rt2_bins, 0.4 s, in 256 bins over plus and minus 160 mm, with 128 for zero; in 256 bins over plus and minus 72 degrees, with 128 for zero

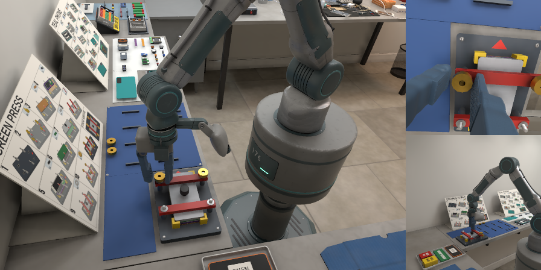R 542 45 63, -3 3 -100, -88 48 4, 33. Base. Camera 754 540 657, -41 -65 -64, -87 49 6

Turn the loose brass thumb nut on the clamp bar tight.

0 128 117 128 128 128 213 162 128 128 128
